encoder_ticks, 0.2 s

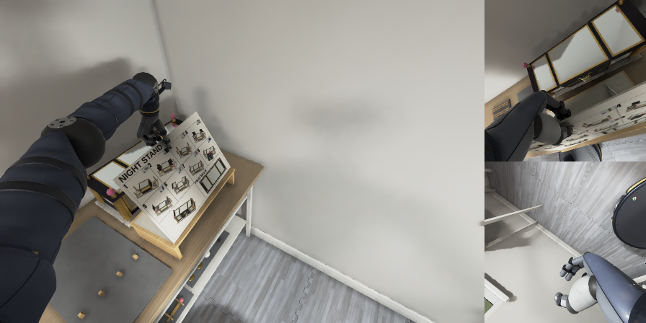R joints -48 51 -59 102 -74 -85 -44, 57 -383 138, 90 -44 4, -2 -13 -99, 30, tips 15 24 125, 24 69 125, 6 69 126, -10 40 66, -21 39 60. L joints 83 32 -88 26 82 -88 79, 656 426 337, -12 -51 -85, -3 -85 52, 3, tips 13 -35 125, 25 -51 124, 7 -54 124, -10 -43 56, -22 -41 51. Torso joints 923. Base. Head 13 44. Camera 130 18 839, 70 17 -69, 23 -97 0
1503,2629,1381,3213,1202,1076,1552,30,15,24,125,24,69,125,6,69,126,-10,40,66,-21,39,60,2995,2414,1049,2341,2985,1042,2943,3,13,-35,125,25,-51,124,7,-54,124,-10,-43,56,-22,-41,51,923,0,0,2048,2201,2545

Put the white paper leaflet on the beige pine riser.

1502,2629,1381,3214,1202,1075,1551,31,15,23,124,24,69,125,5,69,125,-10,40,66,-21,39,60,2994,2415,1048,2342,2983,1043,2945,11,13,-31,124,26,-59,124,7,-61,124,-11,-42,56,-22,-41,52,923,0,0,2048,2200,2545
